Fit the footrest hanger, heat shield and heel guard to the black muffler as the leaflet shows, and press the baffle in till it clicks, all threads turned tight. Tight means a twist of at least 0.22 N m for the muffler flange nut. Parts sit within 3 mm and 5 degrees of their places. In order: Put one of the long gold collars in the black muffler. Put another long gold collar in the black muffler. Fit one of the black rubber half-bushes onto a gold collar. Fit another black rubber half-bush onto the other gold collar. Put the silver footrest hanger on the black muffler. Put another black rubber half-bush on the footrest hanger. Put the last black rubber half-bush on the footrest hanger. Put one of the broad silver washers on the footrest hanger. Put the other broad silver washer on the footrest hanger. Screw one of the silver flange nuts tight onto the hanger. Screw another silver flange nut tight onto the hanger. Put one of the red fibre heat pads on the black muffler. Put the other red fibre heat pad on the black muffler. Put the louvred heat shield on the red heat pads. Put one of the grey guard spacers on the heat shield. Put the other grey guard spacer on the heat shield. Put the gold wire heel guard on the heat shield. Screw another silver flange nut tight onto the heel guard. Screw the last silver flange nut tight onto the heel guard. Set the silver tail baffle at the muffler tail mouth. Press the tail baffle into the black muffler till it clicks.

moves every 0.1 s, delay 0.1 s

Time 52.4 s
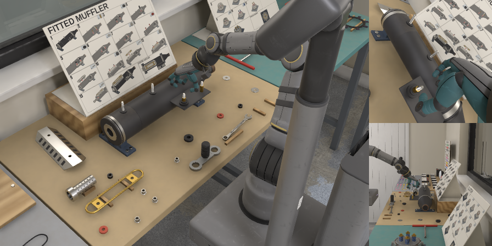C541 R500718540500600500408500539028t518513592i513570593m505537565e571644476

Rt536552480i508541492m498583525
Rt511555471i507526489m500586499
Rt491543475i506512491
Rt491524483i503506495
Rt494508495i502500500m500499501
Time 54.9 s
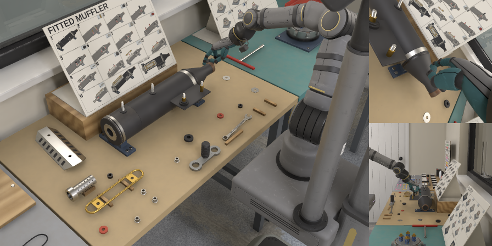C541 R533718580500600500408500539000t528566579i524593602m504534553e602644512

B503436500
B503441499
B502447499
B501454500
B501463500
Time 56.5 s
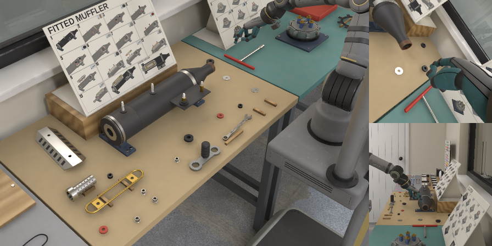C541 R562717613500600500408500539000t528565579i524593602m504534553e632644548

R448518508
R443520508501500501500
R440521509
R439521508502500502500
R439521509
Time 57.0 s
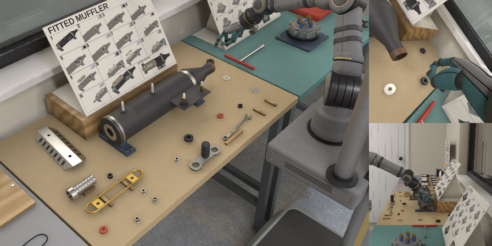C541 R541725616499600500408499539000t528565579i524593602m504534553e619650558

R439521509501500502500
R439521509501500502500
R441521508
R448518507502500502500
R458515506
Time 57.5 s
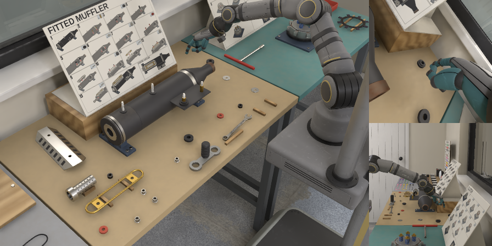C541 R514734620497600500408497538000t528565579i524593602m504534553e598663566

R475509504
R489504502
hold
hold
hold
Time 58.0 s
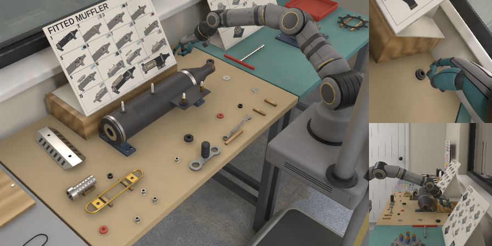C541 R502739621496600502408495538000t528565579i524593602m504534553e588672566

hold
R500499500
R500498500
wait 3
R501509502
R501518503
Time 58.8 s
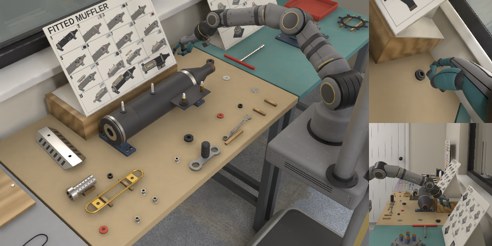C541 R502738622495600502408495538000t528565579i524593602m504534553e589672566

R501524503
R500524502
R500519501
R500515500
R501508500
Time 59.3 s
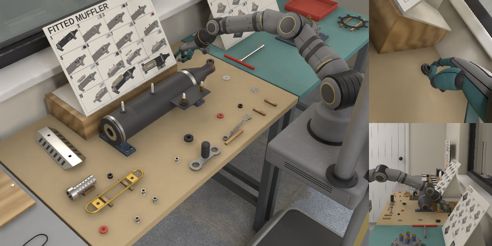C541 R502747623495600502408495538000t528565579i524593602m504534553e587677568

hold
R505500500
R509499498499500499500
R515498497499500498500
R519499496
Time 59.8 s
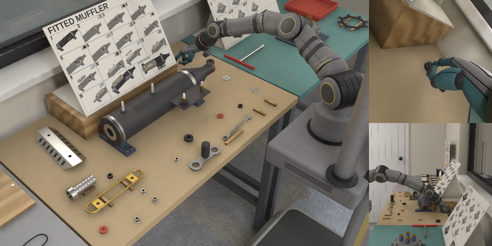C541 R504749622496600502408495538000t528565579i524593602m504534553e588677568

R521498496499500498500
R520498496499500498500
R518498496499500497500
R515499497
hold
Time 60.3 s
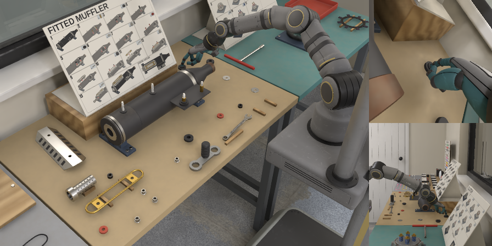C541 R512749620499600501408499539000t528565579i524593602m504534553e594671568

R504499499
hold
hold
hold
R500491501
R500483501
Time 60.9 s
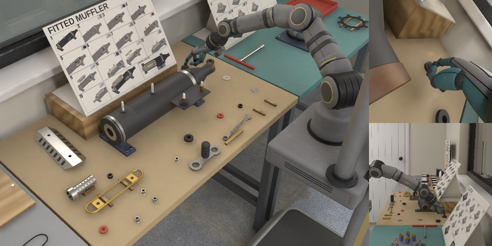C541 R515749620500600500408500539000t528565579i524593602m504534553e596669568

R500478500
R500480500
R500487500
hold
R500498500
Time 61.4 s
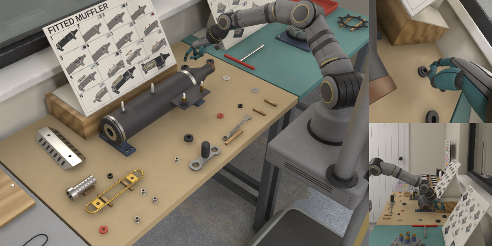C541 R515741620500600500408500539000t528565579i524593602m504534553e596666566

hold
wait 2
Rt500495507i498499501m500500501
Rt497479519i494499501m500501503
Rt492448527i493497502m501502506
Rt489440520i492496502m501501505
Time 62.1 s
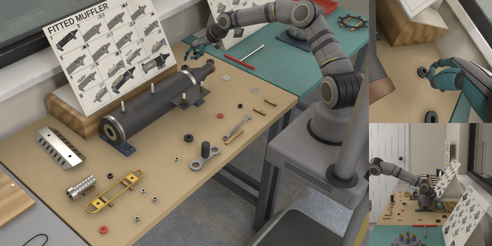C541 R514741620500600500408500539000t527560587i522592602m504534554e596665566

Rt488446506i494497501m501502506
Rt492468497m500502504
Rt495482496
hold
Ri499502499
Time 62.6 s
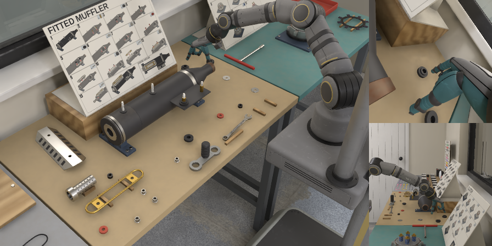C541 R514741620500600500408500539056t514493604i514587605m505537562e596665566

Rt499501500i499499500
R491502502500504500500t500508500i499494500
R477505505500509500500t500512496i500489493
R467508507500513500500t500514489i500490490
R465508507500513500500t500512487i500490486
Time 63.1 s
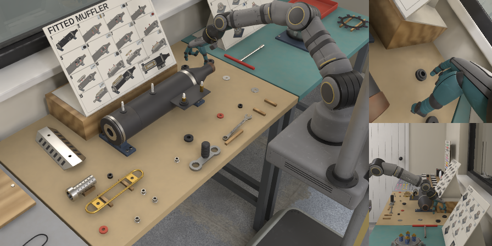C541 R510742621500600500410500545044t513500602i513576603m505537562e593667566

R474505505500510500500t500507494i500497497
R486502502i501497499m500500499
Rt499500499i500499498m500499500
Rt500500499i500502500m500499500
Rt500502499i500500501m500500499
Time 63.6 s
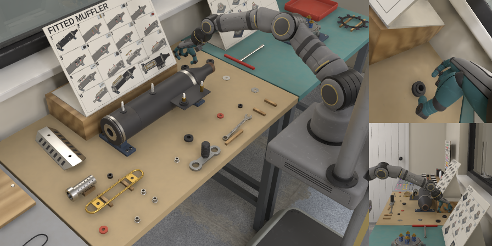C541 R501744622500600499416500554031t513509593i513569593m505536562e582673563

Rt500502498i500499498m500501500
Rt500501500i500498499
Rt500502500i500497499m500500499
Rt500505499i500495499m500500497
hold
Rm500500497
R500501500t500497499i500503499m500500503
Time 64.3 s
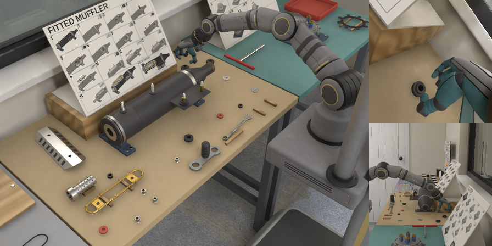C541 R501744622500600500416500554024t513514591i513565592m505537560e582673563

R500509501
R500518502
R500523502t500498500m500500501
R500522501
R500515500
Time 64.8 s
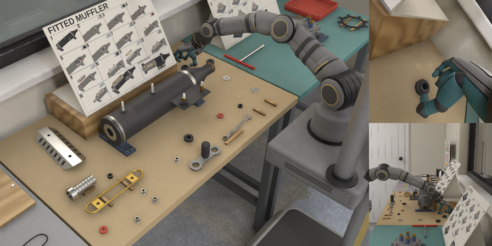C541 R501749623500600500416500554028t513512590i513567591m505537562e581676564

hold
hold
Rt500502500i500498500
Rt501505500i501495500
hold
Ri501495500
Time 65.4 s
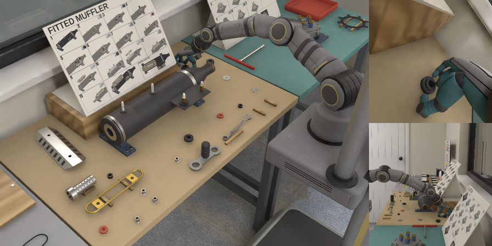C541 R501753623500600500416500554026t513513590i513566591m505537562e581678564

Rt500502500i500495500
hold
Rt500502500i500496501
Rt500502500i500496501
Rt500499500i500499500
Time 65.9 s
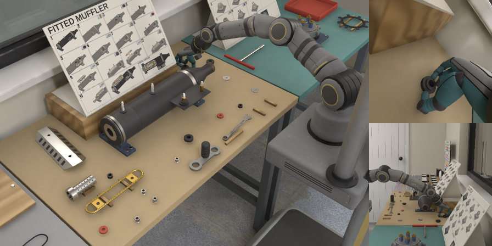C541 R501753623500600500416500554019t514517591i514559591m505537562e581678564

Rt500501499i500498499m500500499
Rt500504499i501496498m500500497
Rt500505499i501495498
Rt500505499i501494498m500500497
Ri501495499m500500497
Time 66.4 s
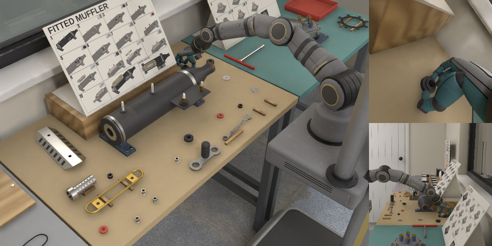C541 R501753623500600500416500554017t513518590i514558591m505537560e581678564

Rt500502500i500497500
Rm500500497
hold
Rm500500499
hold
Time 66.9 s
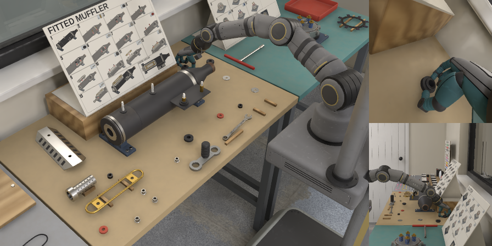C541 R501753623500600500416500554016t513519591i514557591m505537556e581678564

hold
hold
R500501500
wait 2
R501491498t501502499i501496499
R502479494t501503498m500500499
R504463483500499500500t501502499
R507453471500498500500t500501499i500497499
R509448462500497500500e521448481
R510448458500496500500i500496498
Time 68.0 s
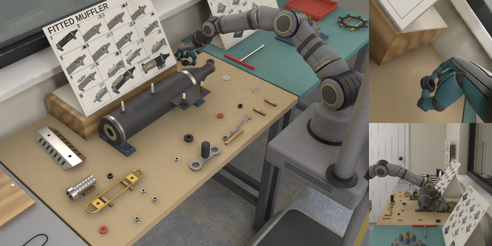C541 R502742618500600500415500553015t515520591i514557592m505537555e584667561

R510451454500496500500t500502499i501495498
R510456450500496500500t499503499m500501499
R512468445499496499500t499504499i501494498
R513479440499495499500m500501498
R514490436499495499500
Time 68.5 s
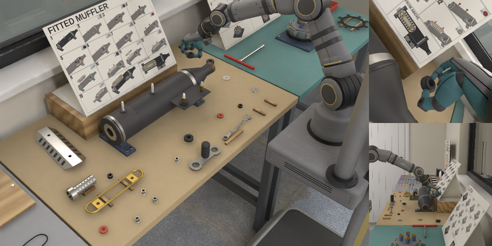C541 R507722596499600501412499548015t514520591i514557591m505538554e594646548

R513496434499495500500i501494498
R514499434499495500500
R513500437499495499500
R511500447499496499500
R508500460499496499500
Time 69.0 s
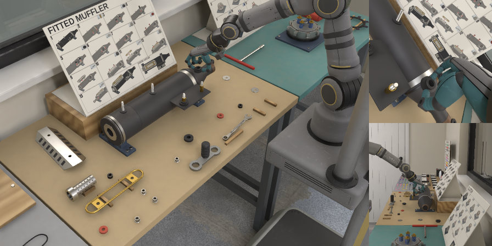C541 R513719567499600501409499542015t514520591i514557591m505538553e601635531

R505500477
Rt500502499i500496499
Rt500500499i500498499m500499501
Rm500499502
hold
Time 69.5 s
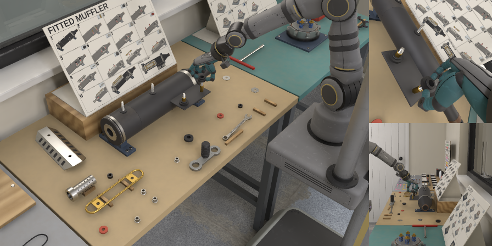C541 R515719557500600500408500539015t514520591i514557591m505538553e603633525

Rm500500502
R500501501
R500502501
R500503502
R500505501
R501506501
